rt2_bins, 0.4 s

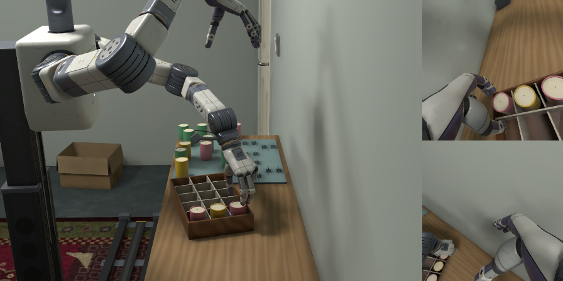R 519 -248 549, 0 0 -100, 100 0 0, 96, tips 15 -12 123, 21 106 124, 4 106 125, -13 107 122, -28 104 102. L 539 -192 97, 0 0 -100, -45 89 0, 61, tips 15 -8 124, 24 -84 125, 6 -85 125, -10 -40 60, -22 -40 55. Base. Camera 393 -1598 786, 5 94 -34, 100 -6 -2

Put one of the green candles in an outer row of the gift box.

0 128 128 128 128 128 128 0 128 128 128 128 128 128 128 128 128 128 128 128 128 128 128 129 201 134 128 129 158 96 128 128 128 128 128 128 128 128 128 128 128 129 128 129 131 128 128 128
